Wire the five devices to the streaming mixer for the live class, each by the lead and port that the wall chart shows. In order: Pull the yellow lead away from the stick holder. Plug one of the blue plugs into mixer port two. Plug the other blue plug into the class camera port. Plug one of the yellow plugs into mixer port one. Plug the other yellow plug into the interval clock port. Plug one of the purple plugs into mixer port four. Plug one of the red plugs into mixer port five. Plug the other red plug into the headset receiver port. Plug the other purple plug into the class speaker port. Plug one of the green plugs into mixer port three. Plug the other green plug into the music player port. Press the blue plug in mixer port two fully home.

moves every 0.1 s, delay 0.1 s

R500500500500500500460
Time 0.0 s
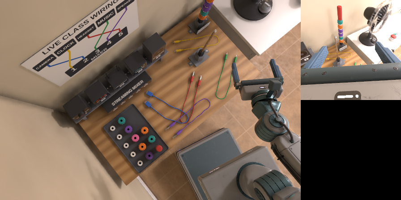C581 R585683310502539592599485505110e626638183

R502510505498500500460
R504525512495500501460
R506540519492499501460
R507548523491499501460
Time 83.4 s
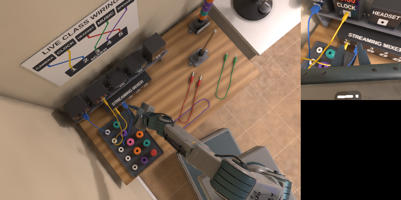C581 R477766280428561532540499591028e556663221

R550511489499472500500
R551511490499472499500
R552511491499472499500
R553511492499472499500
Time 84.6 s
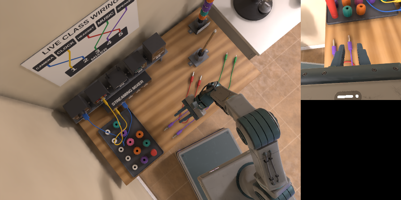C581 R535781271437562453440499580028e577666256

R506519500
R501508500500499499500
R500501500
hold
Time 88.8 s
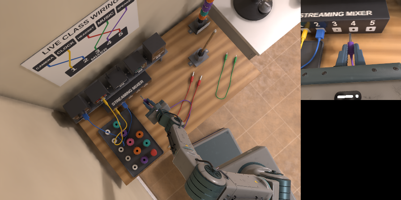C581 R495789294448562559575500566014e540680214

R499511505
R500502501
hold
hold
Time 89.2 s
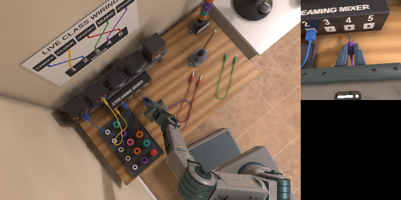C581 R494795297451561562578500562014e536686213

hold
R498498504501500500500
R495497507
R494498507
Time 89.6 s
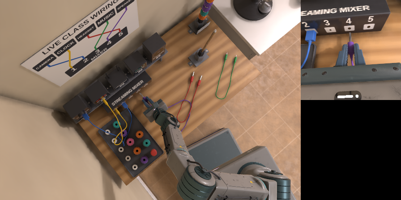C581 R493794298451561563578499562014e536686213

R496499505
R497500504
R496500505
hold
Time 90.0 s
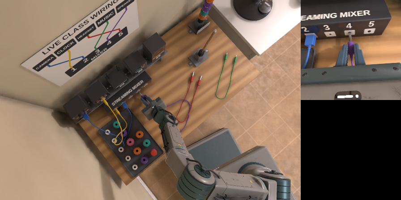C581 R492794300451561563578499562014e536687214

hold
hold
R498499503
R495499507
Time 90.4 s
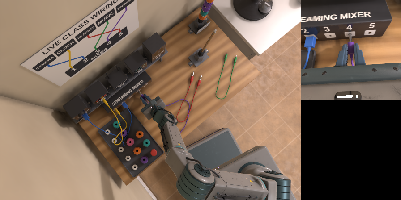C581 R491794300451560563578499562014e535687215

R494500509
R494500508
R494500508
R495500507
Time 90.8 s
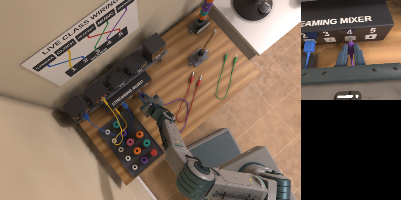C581 R489794303451561562578499562014e535688217

R494500508
R493500509
R493500510501501501500
R492500510
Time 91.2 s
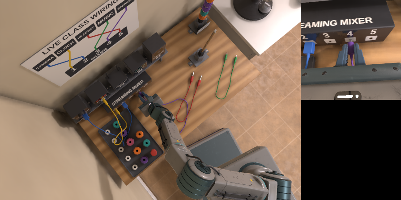C581 R488794304451561562578499562014e536688218

R494500508
R494500509
R495500507
hold
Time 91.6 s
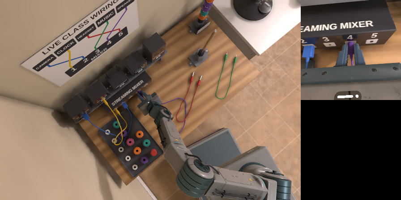C581 R487794305452562562578499562014e535689219

R498500504
R500500502
R500500501
hold
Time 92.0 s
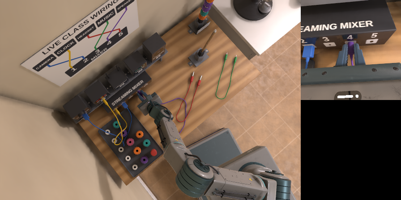C581 R487794305451561562578499562014e535689218

hold
R500500502501500501515
hold
hold
hold
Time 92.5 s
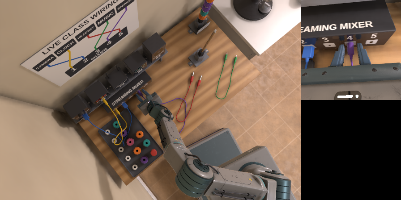C581 R487794306451560563578499562029e535690218

R505494496500501500500
R514483489
R526475486500505501500
R539475490501511501500e511476477
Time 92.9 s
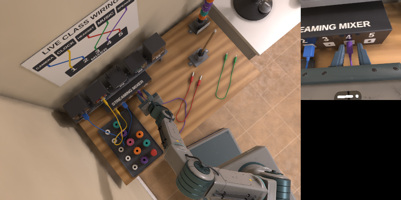C581 R489791304451560563579499561029e536687216

R549479498502516501500e508483475
R555483503502519501500
R558485506502521501500
R559488509502523501500
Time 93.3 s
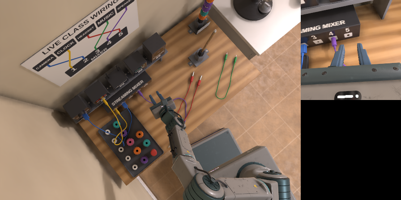C581 R508783302463559572589500545029e540679207

R559491510501525500500
R557494511501527500500
R552497512500527500500
R547500512500526500500
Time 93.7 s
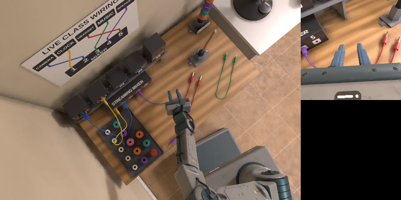C581 R531779305489557581599500513029e538681197

R541503512499524500500
R535507510500521500500
R526514507500516500500
R516521504500510500500
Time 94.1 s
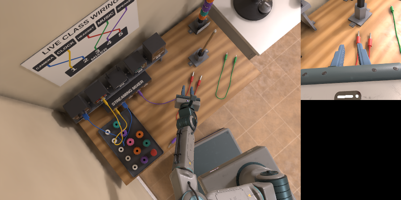C581 R548780310516558580598501480029e532694193

R508519502500505500500
R503511501
R501503500
hold
